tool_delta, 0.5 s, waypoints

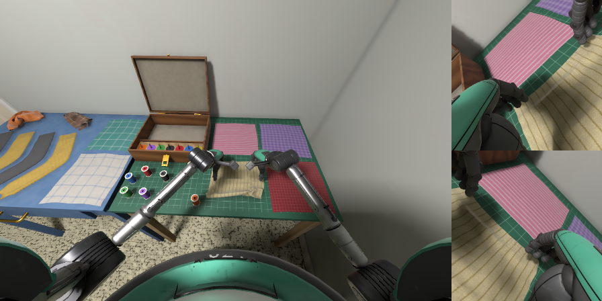R 139 564 371, -3 100 0, -20 0 98, 85, tips 15 -4 124, 21 97 125, 4 96 125, -13 97 122, -28 98 106. L -34 564 372, 2 100 -1, -22 0 -97, 85, tips 15 4 125, 21 -97 125, 4 -96 126, -13 -97 122, -27 -95 107. Base. Head 0 48. Camera 612, 0 76 65, 100 0 0

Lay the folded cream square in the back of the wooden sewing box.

R512454507500500501500t500500500i500500500m500500500r500500500l500500500 L506540506500499500499t500500500i500500500m500500500r500500500l500498499
